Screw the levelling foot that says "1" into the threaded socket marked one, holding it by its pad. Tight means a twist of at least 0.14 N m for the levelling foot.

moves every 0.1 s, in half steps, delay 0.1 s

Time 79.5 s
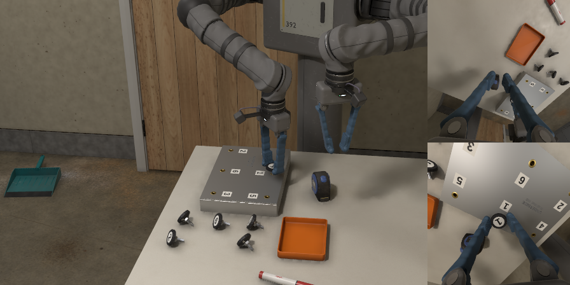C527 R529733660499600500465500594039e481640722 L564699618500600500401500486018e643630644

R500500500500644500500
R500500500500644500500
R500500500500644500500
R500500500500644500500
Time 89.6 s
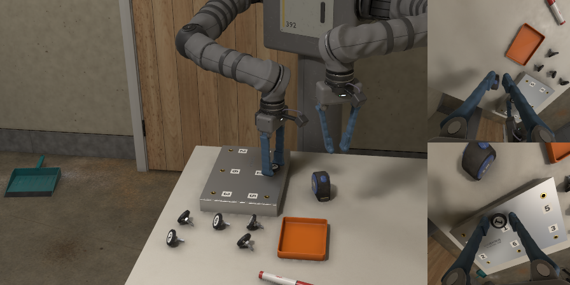C527 R529733660500600499447500415049e478664726 L564699618500600500401500486018e643630644

R500500500500358500500
R500500500500358500500
R500498500500356500500
R500500500502356499500
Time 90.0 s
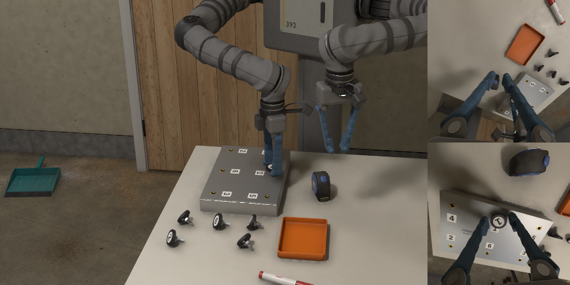C527 R529733660500600500532500405049e478657725 L564699618500600500401500486018e643630644

R500498500502356499500
R500500500502356499500e502476496
R500500500499356498500
R500500500499356498500
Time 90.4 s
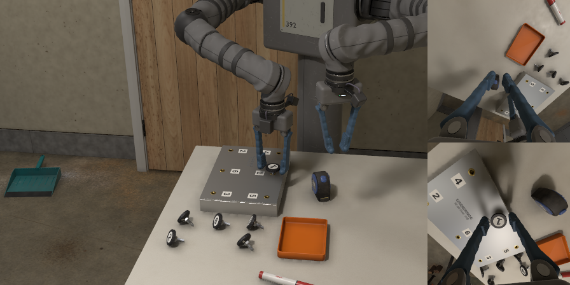C527 R529733660500600501590500456049e478652724 L564699618500600500401500486018e643630644

R500500500499356498500
R500500500500356500500
R500500500500356500500
R500498500500356500500
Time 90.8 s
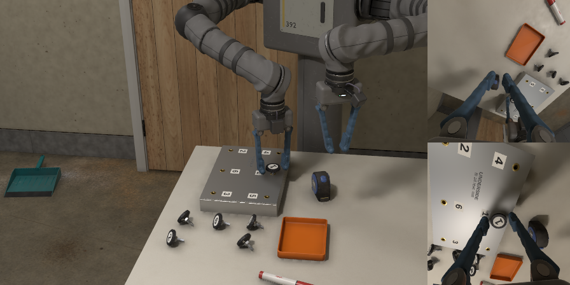C527 R529733660500600501594500534049e479648723 L564699618500600500401500486018e643630644

R500500500500356500500
R500498500500356500500
R500500500500356500500
R500500500500356500500
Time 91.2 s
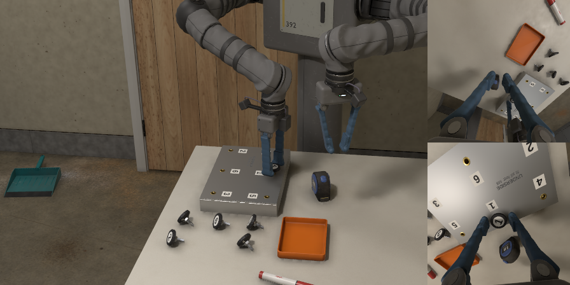C527 R529733660499600500542500591049e480644722 L564699618500600500401500486018e643630644

R500500500500356500500
R500500500502356499500
R499500498500356500500
R500500500500356500500e502490499
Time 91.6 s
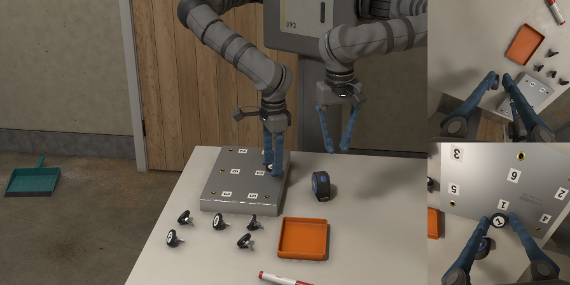C527 R529733660499600500465500594049e481640722 L564699618500600500401500486018e643630644

R500500500500356500500e502492499
R500498500500356500500
R499500498500364500500
R500500500500400500500
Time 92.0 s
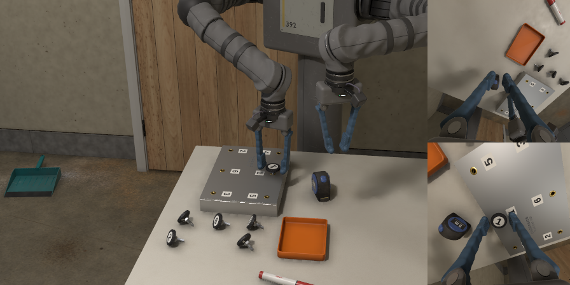C527 R529733660500600499409500540049e481638722 L564699618500600500401500486018e643630644

hold
hold
hold
hold
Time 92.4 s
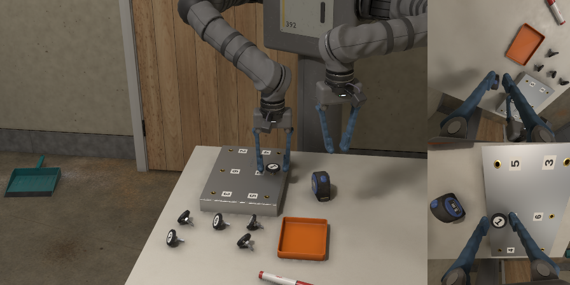C527 R529733660500600499400500508049e482637722 L564699618500600500401500486018e643630644

hold
R500500500500510500482
R500500500500524500500
R500500500500560500500
R498500501500598500500
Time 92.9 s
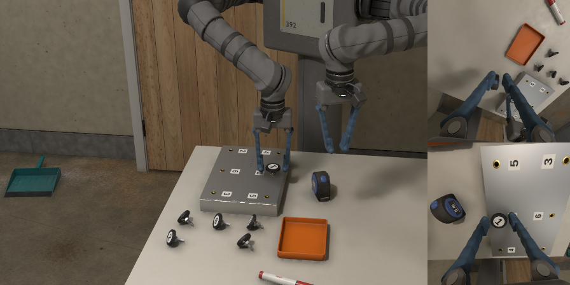C527 R529733660500600499401500512042e482637722 L564699618500600500401500486018e643630644

R500500500500626500500
R500500500500638500500
R500500500500642500500
R500500500500644500490
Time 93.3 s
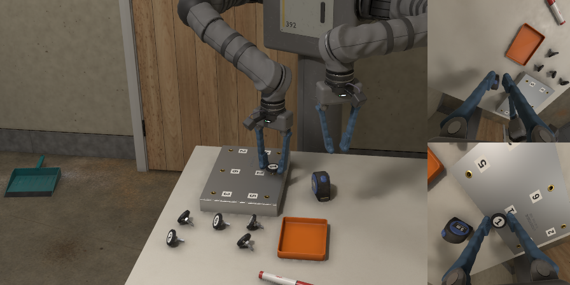C527 R529733660499600499424500565039e481639722 L564699618500600500401500486018e643630644

R500500500500644500500e495522503
R500500500500644500500
R500500500500644500500
R500500500502644499500
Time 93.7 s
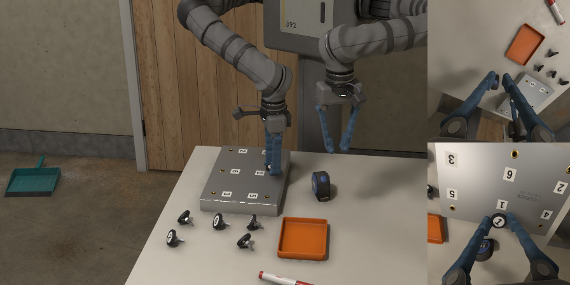C527 R529733660499600500493500600038e481641722 L564699618500600500401500486018e643630644

R500500500500644500500
R500500500500644500500
R500500500500644500500
R500500500500644500500
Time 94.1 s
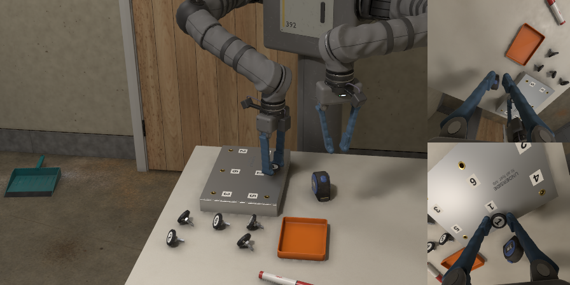C527 R529733660499600501566500575038e480645722 L564699618500600500401500486018e643630644

R500500500500644500500
R498500501500644500500e491532508
R498500501500644500500
R498500501500644500500
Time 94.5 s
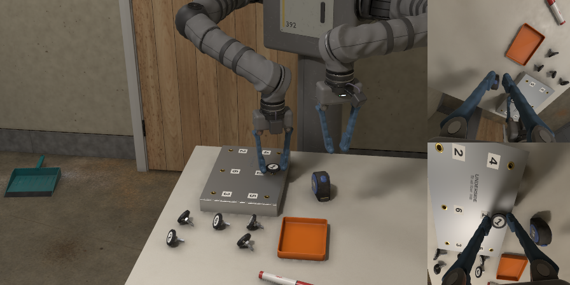C527 R529734660500600501599500515038e479648723 L564699618500600500401500486018e643630644

R500500500500644500500
R500500500500644500500
R500500500500644500500
R498500501500644500500
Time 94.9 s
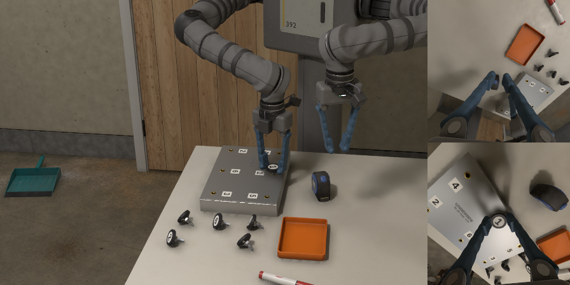C527 R529734660501600500574500432038e478653724 L564699618500600500401500486018e643630644

R498500501500644500500
R498500501500646500500
R500500500500646500500e501542509
R500500500500644500500
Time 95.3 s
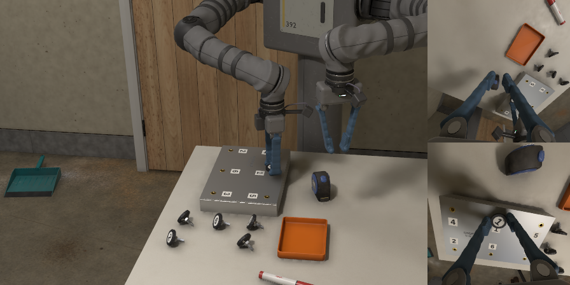C527 R529734660501600500504500400038e477658725 L564699618500600500401500486018e643630644

R500500500500644500500
R500500500500636500500
R500500500500600500500
R500500500500558500500
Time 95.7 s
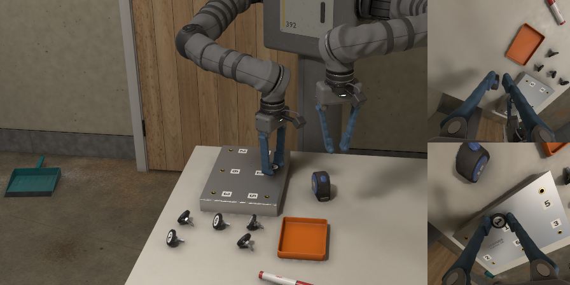C527 R529734660500600500432500427038e478665726 L564699618500600500401500486018e643630644

hold
hold
hold
hold
